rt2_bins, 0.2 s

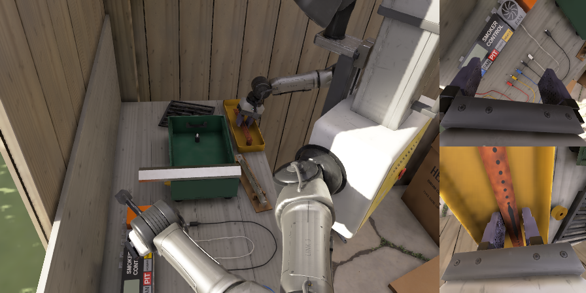R 539 -233 26, 15 31 -94, 58 74 34, 31. L 240 483 249, 40 -23 -89, -20 -97 16, 94. Base. Camera -161 768 965, 47 -58 -66, -74 -67 6

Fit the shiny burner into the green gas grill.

0 126 126 137 128 128 128 171 128 128 128 128 128 128 0 128 128 128
